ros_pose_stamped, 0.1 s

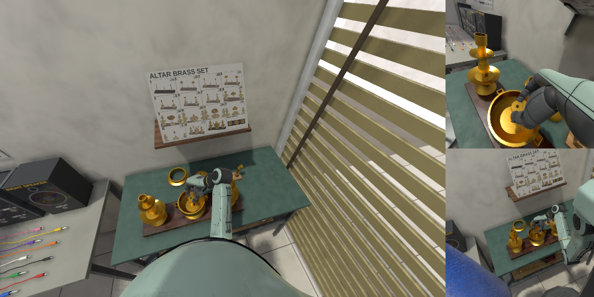R 516 61 171, -21 31 -93, 84 55 0, 13, tips 19 34 149, 21 77 150, 8 54 76, -14 51 67. Base. Head -12 46. Camera 108 -17 936, 67 -15 -72, -21 -98 0
pose: {position: {x: 0.5161, y: 0.0607, z: 0.1710}, orientation: {x: -0.467, y: -0.863, z: -0.090, w: 0.170}}
gripper: {position: 0.0126}
thumb: {thumb_x: 0.0193, thumb_y: 0.0337, thumb_z: 0.1487}
index: {index_x: 0.0205, index_y: 0.0767, index_z: 0.1502}
middle: {middle_x: 0.0081, middle_y: 0.0540, middle_z: 0.0757}
ring: {ring_x: -0.0137, ring_y: 0.0514, ring_z: 0.0674}
base: {forward: 0.0000, left: 0.0000, turn_left: 0.000}
head: {pan: -0.215, tilt: 0.810}

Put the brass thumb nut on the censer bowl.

pose: {position: {x: 0.5162, y: 0.0609, z: 0.1661}, orientation: {x: -0.468, y: -0.863, z: -0.090, w: 0.170}}
gripper: {position: 0.0000}
thumb: {thumb_x: 0.0217, thumb_y: 0.0479, thumb_z: 0.1449}
index: {index_x: 0.0226, index_y: 0.0621, index_z: 0.1461}
middle: {middle_x: 0.0081, middle_y: 0.0541, middle_z: 0.0757}
ring: {ring_x: -0.0137, ring_y: 0.0510, ring_z: 0.0676}
